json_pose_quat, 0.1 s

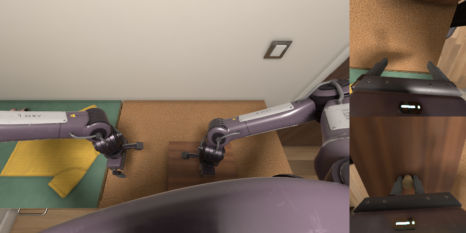R 281 -182 82, 0 0 -100, 97 -23 0, 29. L 371 139 137, 0 0 -100, -97 23 0, 110. Base. Camera 124 -17 799, 53 -12 -84, -23 -97 0
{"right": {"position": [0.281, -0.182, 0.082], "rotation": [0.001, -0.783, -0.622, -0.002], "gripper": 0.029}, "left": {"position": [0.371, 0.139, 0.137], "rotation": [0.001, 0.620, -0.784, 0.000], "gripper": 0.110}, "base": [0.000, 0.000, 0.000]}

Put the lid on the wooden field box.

{"right": {"position": [0.281, -0.182, 0.081], "gripper": 0.000}}
